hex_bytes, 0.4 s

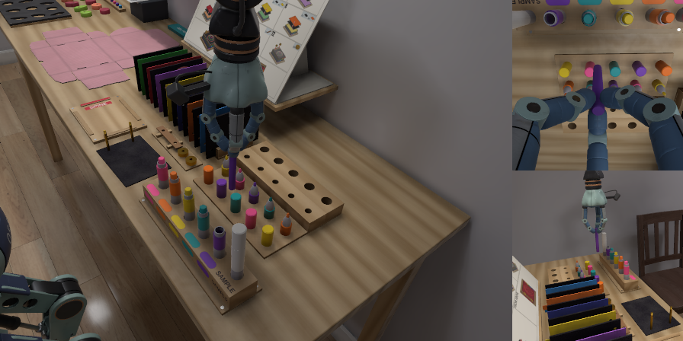R -13 363 491, 0 100 0, -11 0 99, 7, tips 0 -11 146, 10 5 146, -11 6 146. Base. Camera 559, 4 64 76, 100 -6 0

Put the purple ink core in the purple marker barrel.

8FE4548067E97F87FFFFF800800800800800800800800800800800800
